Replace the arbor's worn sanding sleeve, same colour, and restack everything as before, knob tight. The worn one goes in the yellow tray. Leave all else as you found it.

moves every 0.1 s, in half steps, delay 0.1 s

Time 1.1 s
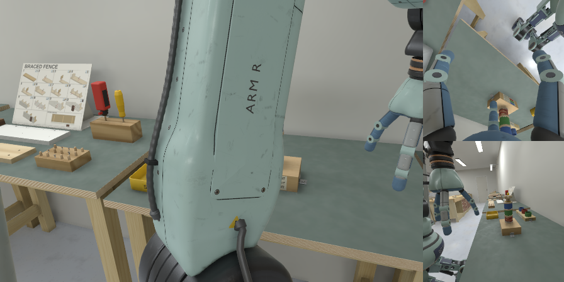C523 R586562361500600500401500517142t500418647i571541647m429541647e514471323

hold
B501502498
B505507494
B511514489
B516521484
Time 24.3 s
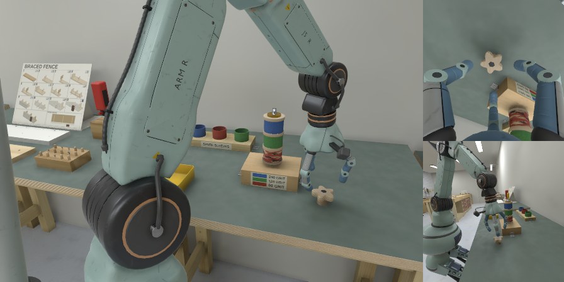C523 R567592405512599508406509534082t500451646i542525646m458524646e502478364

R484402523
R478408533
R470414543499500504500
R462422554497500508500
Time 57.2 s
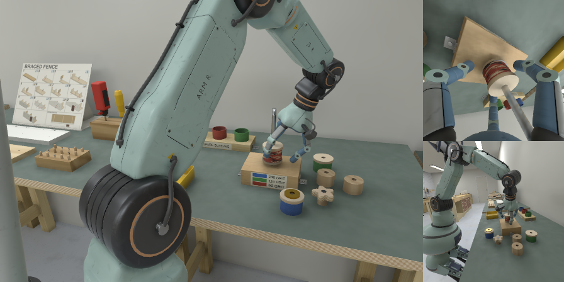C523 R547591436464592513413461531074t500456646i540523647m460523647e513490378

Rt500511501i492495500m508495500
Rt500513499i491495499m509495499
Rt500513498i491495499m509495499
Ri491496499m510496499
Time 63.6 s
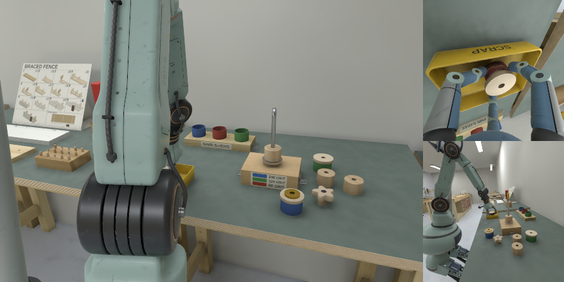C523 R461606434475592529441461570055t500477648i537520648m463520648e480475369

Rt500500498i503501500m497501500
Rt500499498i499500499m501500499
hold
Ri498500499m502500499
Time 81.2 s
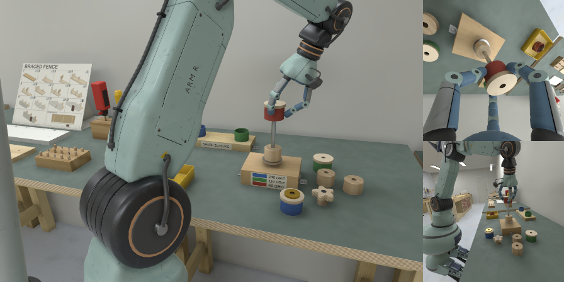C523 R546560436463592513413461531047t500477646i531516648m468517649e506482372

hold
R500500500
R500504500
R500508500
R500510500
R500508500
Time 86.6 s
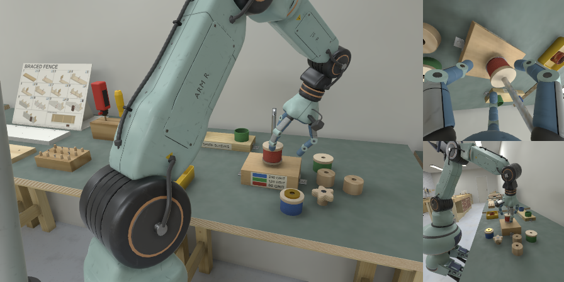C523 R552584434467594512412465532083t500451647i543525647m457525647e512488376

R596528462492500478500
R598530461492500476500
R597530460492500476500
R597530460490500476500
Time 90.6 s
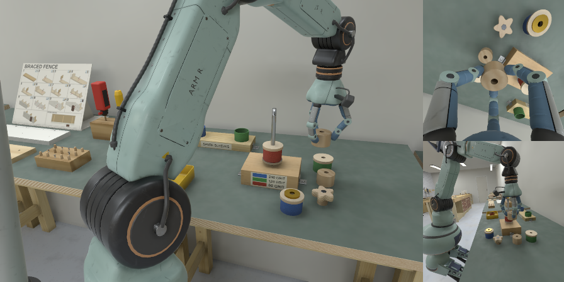C523 R571573426501600500406501534042t500472646i526515647m475515646e509484373

R432422526
R432424526
R437426525
R440430526
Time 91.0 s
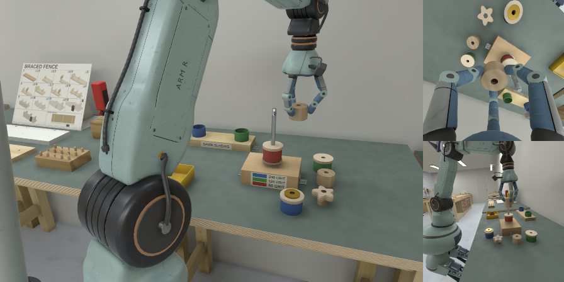C523 R556556432501600500406501534042t500472646i526515647m475515646e499479369

R443440524
R454470518
R467500512
R482520507
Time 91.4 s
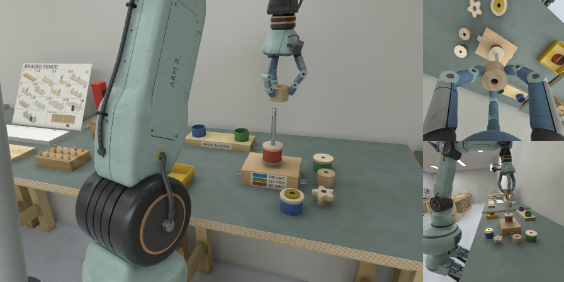C523 R545546436501600500406501534042t500472646i526515647m475515646e494476367

R493528505i484488492m516492493
R498518502
R500506500
hold
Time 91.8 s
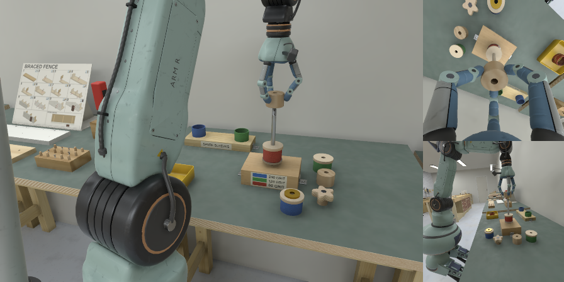C523 R543550437500600500406500534042t500472646i527515646m476515646e493476367

hold
R500500500m514492494
R500502500
R500506500
R500508500
R500506500
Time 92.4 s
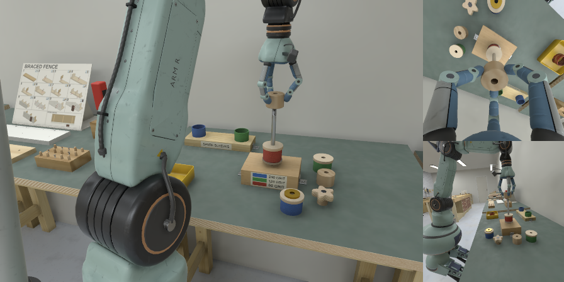C523 R543551437500600500406500534042t500472646i527514646m476515646e493476367

R498506500
R498506500
R500504500
hold
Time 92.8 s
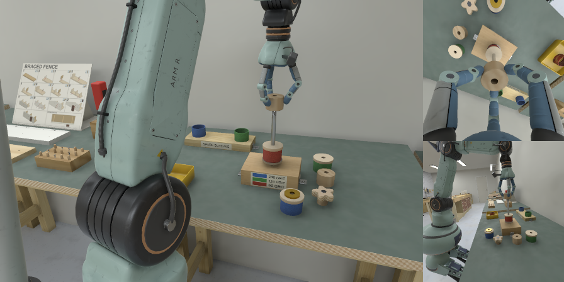C523 R543552437500600500406500534042t500472646i527514646m476515646e493476368

hold
hold
R500514500
R500532500
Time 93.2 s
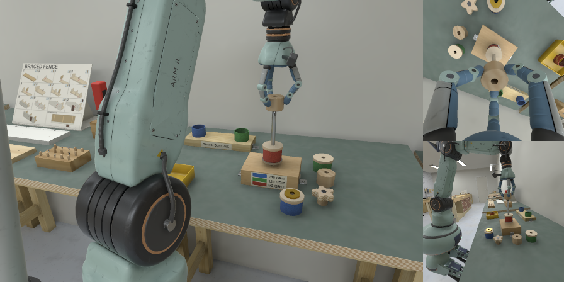C523 R543553437500600500406500534042t500472646i527514646m476515646e493476368

R500558500
R500580500m514491494
R500588502
R498582500
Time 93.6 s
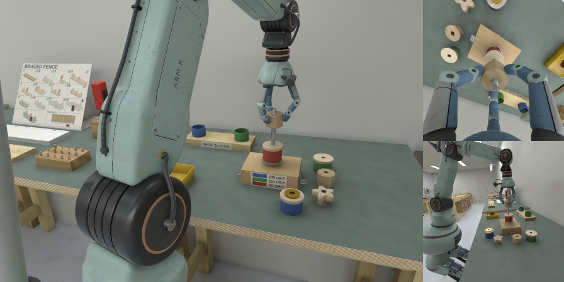C523 R543567437500600500406500534042t500472646i527515646m476515646e495478370

R498562500
R500538500
R500518500
hold
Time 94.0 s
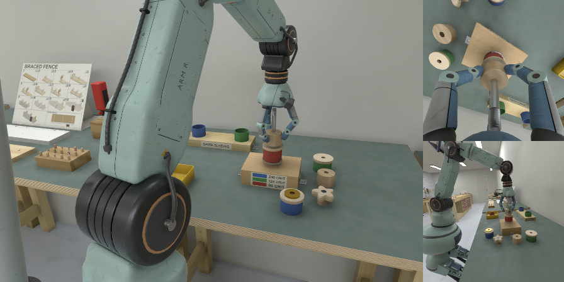C523 R543579438500600500406500534042t500472646i527514646m476515646e497480373

hold
hold
R500500500t500510497i487492495m510493496
R500502500t500503499i495497499m504498499
Rt500499500i501500500m499501500
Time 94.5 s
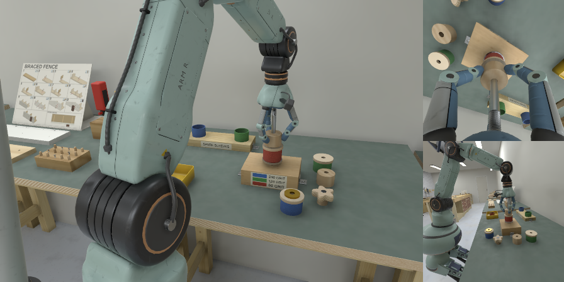C523 R543579438500600500406500534042t500472646i526515646m475514646e497480373

Rt500497500i503501500m498502500
Rt500495500i504502500m496503500
R500498500t500482500i515509500m485509500
R500484500t500482500m484508501
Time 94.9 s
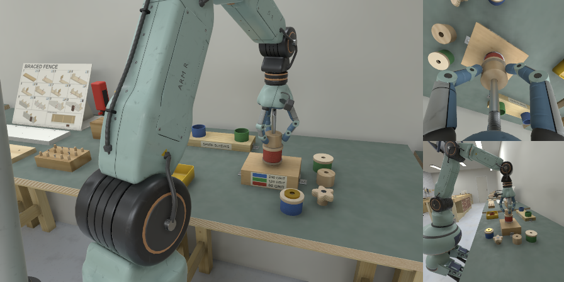C523 R543579438500600500406500534050t500467647i530516647m472517646e497480373

R500466500i511507500m488506500
R504438501t500495500m494503500
R510414502
R526410505
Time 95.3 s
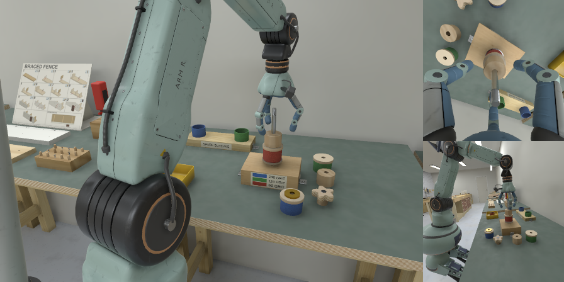C523 R544569438500600500406500534081t500451647i542524647m458524647e496479371

R543422510
R564460516
R582496521
R589534522
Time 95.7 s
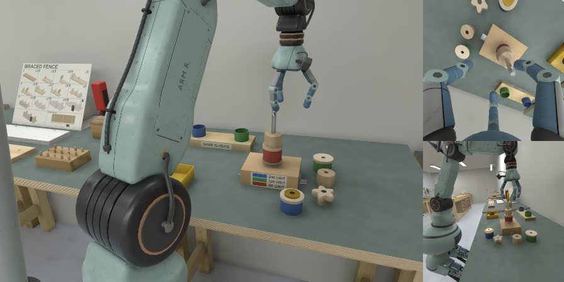C523 R555556440500600500406500534082t500451647i543524647m458524647e499480372

R589556522
R584570519
R574580517
R562590515
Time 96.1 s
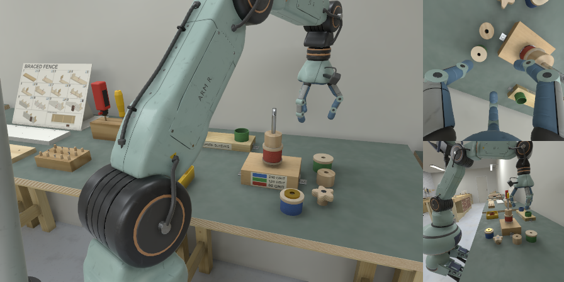C523 R573568444499600500406500534082t500451647i543524647m458524647e512492382

R549598513
R533600508
R522594504
R510572502
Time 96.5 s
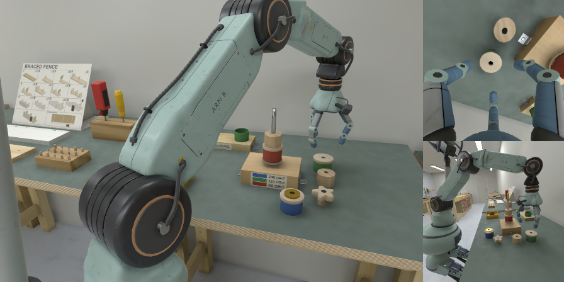C523 R583589447500600500406500534082t500451647i543524647m458524647e522504388

R502546500
R500520502
hold
R500500500
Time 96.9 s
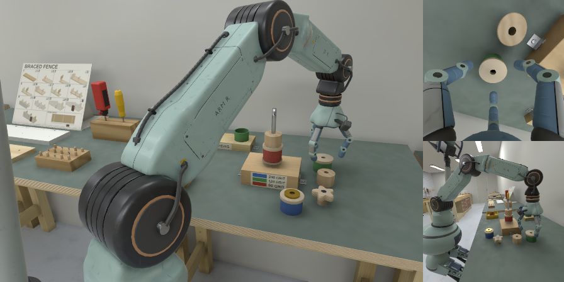C523 R584598447500600500406500534082t500451647i543524647m458524647e524508390

hold
R500502500t500505500i496498500m504497500
R500518498
R502534498t500505500i496498500m504497500
R502542498t500504500i496498500m504498500
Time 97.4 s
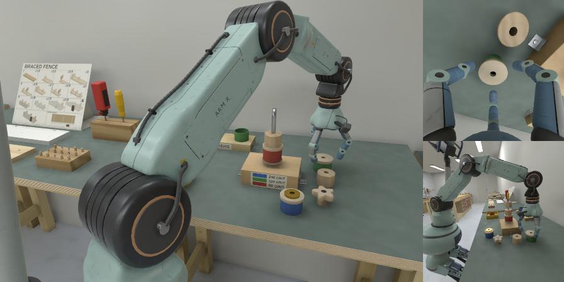C523 R584601447500600500406500534075t500455647i540523647m461522647e524508390

R502540498t500504499i495497499m505497499
R500526500t500502500i497499500m502499500
Rt500506499i493496499m507497499
Rt500499500i500500501m500501500
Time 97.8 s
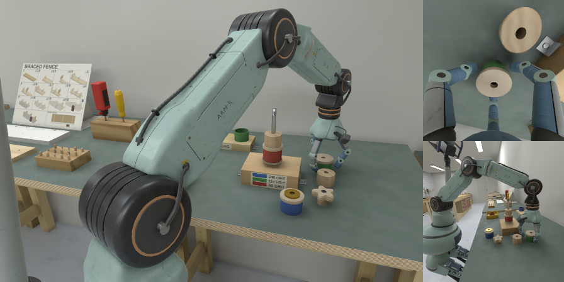C523 R584607447500600500406500534066t500459646i536521646m464520646e526511391

Rt500499500i501500500
Rt500505500i496497500m504497500
Rt500511501i489494500m509494501
Rt500512500
Rt500512500i489494500m510494500
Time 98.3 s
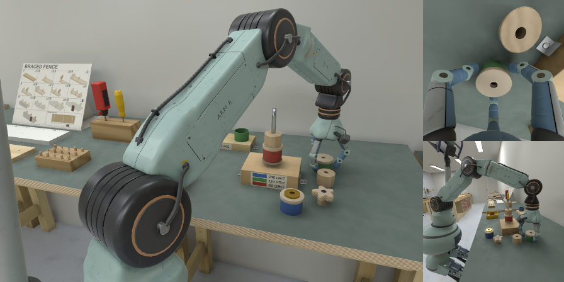C523 R584607447500600500406500534055t500465647i531518647m469518646e526511391

Rt500502499i497498499m503499499
Rt500505498i493495497m507496497
Rt500508496i489493495m511494495
Rm510494496
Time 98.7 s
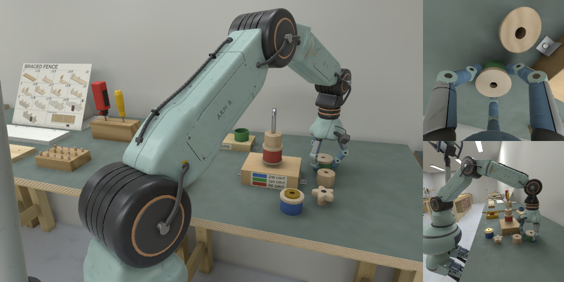C523 R584607447500600500406500534049t500468647i528516647m472516647e526511391

Ri490494496
hold
hold
R500492500
R500480500
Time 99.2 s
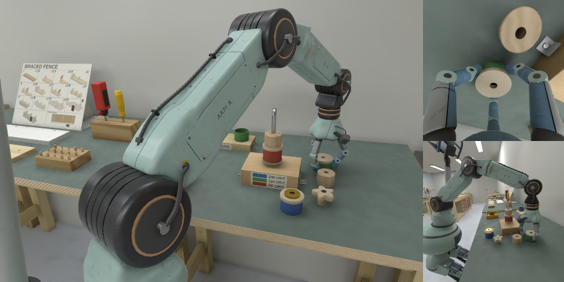C523 R584607447500600500406500534048t500468646i528516647m472516647e526511391

R498464498
R496448497
R488428498
R478416496
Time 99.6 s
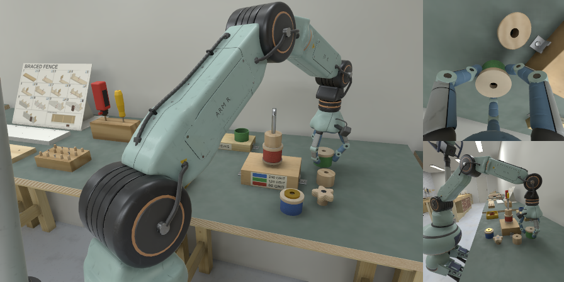C523 R584600446500600500406500534048t500468646i528516647m472516647e524508390

R463408491
R450406487
R438408485
R434414484
